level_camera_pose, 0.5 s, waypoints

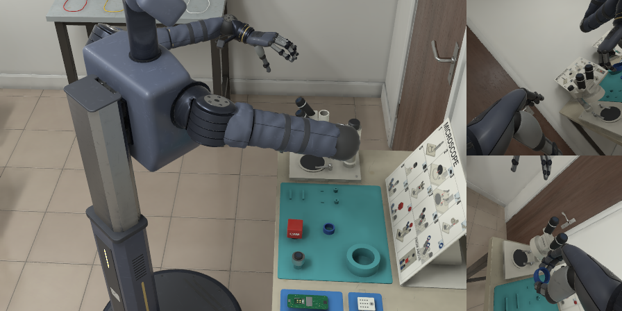R 124 1297 1506, 33 94 -2, 66 -22 72, 24, tips 15 27 124, 22 66 125, 3 66 125, -10 43 56, -22 42 51. L 123 1224 1834, 57 76 -31, -64 65 42, 96, tips 15 12 123, 21 -106 124, 4 -106 125, -13 -107 122, -28 -104 102. Base. Camera 2255, -2 66 75, 100 3 0
R531824627533594498566478572024t500500500i500500500m500500500r500500500l500500500 L531806709557576469436565542096t500500500i500500500m500500500r500500500l500500500 B500500500

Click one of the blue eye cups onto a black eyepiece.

R530802650552586496561467572009t503540482i498477492m501479490l501500500
